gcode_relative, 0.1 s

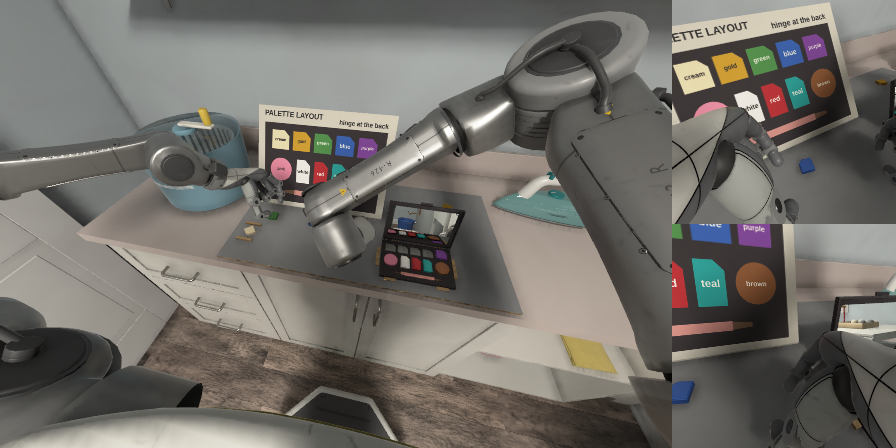R 517 69 47, 27 33 -90, 78 -63 0, 19, tips 16 26 122, 17 76 124, 7 47 80, -11 44 71. L 517 252 131, -8 -45 -89, -99 17 1, 24, tips 15 -22 122, 17 -79 124, 7 -47 80, -11 -44 72. Base. Head 11 47. Camera 133 19 524, 67 13 -73, 19 -98 0

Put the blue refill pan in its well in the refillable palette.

T1 G91 G1 X14.0 Y19.5 Z-0.6 A0.2 B-0.1 C5.5 S19.0
T2 G91 G1 X0.0 Y0.0 Z0.0 A0.0 B0.0 C0.0 S24.2
